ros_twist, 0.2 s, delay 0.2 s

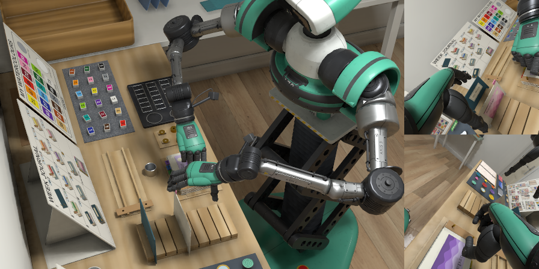R 412 -63 94, 1 7 -100, 31 95 6, 17, tips 17 24 107, 17 70 108, 6 44 72, -10 41 63, -22 40 56. L 539 90 206, 12 -19 -98, -56 80 -22, 96, tips 15 12 123, 21 -106 124, 4 -106 125, -13 -107 122, -28 -104 102. Base. Camera 1242 1022 1553, -44 -56 -70, -79 61 1

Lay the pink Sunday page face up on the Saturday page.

right_twist: {linear: {x: 0.000, y: 0.000, z: 0.000}, angular: {x: 0.00, y: 0.00, z: 0.00}}
right_gripper: {position: 0.017}
right_thumb: {thumb_x: 0.000, thumb_y: 0.000, thumb_z: 0.000}
right_index: {index_x: 0.000, index_y: 0.000, index_z: 0.000}
right_middle: {middle_x: 0.000, middle_y: 0.000, middle_z: 0.000}
right_ring: {ring_x: 0.000, ring_y: -0.005, ring_z: 0.003}
right_little: {little_x: 0.004, little_y: -0.002, little_z: 0.006}
left_twist: {linear: {x: 0.000, y: 0.000, z: 0.000}, angular: {x: 0.00, y: 0.00, z: 0.00}}
left_gripper: {position: 0.096}
left_thumb: {thumb_x: 0.000, thumb_y: 0.000, thumb_z: 0.000}
left_index: {index_x: 0.000, index_y: 0.000, index_z: 0.000}
left_middle: {middle_x: 0.000, middle_y: 0.000, middle_z: 0.000}
left_ring: {ring_x: 0.000, ring_y: 0.000, ring_z: 0.000}
left_little: {little_x: 0.000, little_y: 0.000, little_z: 0.000}
cmd_vel: {linear: {x: 0.000, y: 0.000}, angular: {z: 0.00}}
